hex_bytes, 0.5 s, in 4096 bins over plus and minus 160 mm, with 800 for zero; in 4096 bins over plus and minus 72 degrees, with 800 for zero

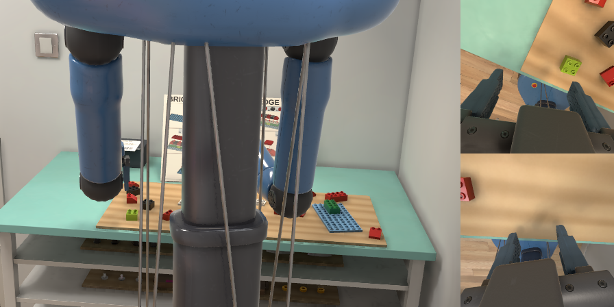R 37 691 1643, 1 100 0, 98 -1 18, 53. L -317 654 1669, 0 100 0, 98 0 20, 94. Base. Camera 767, 1 31 95, 100 -4 0

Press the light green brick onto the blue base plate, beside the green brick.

6C83A48608038057EA6E7800800800800800800000800800800
